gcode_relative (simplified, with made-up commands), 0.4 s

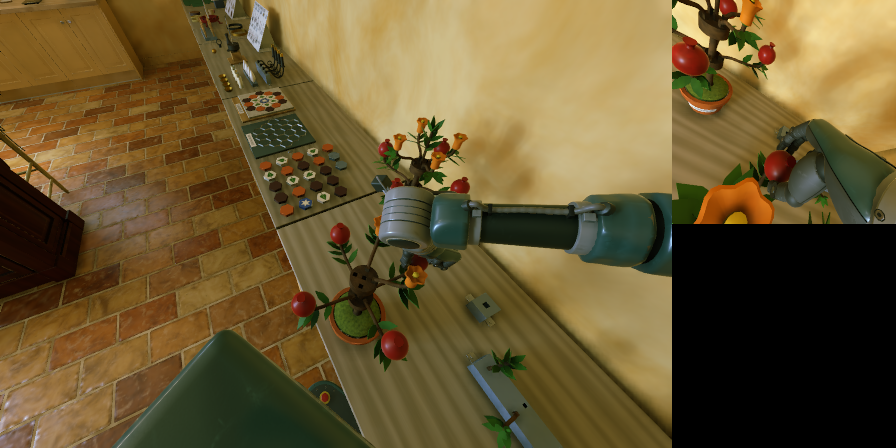R 429 36 1133, -5 4 -100, 82 -57 -6, 41, tips 15 15 124, 24 71 125, 6 71 125, -10 43 56, -22 42 51. Base. Camera 116 40 1595, 50 34 -79, 56 -83 0

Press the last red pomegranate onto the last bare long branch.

G91 G1 X-0.3 Y-0.1 Z0.2 A0.0 B0.0 C0.0 S49.0
M100 (thumb) -0.9 -20.0 2.1
M100 (index) 1.3 11.1 1.4
M100 (middle) 0.1 11.9 2.3
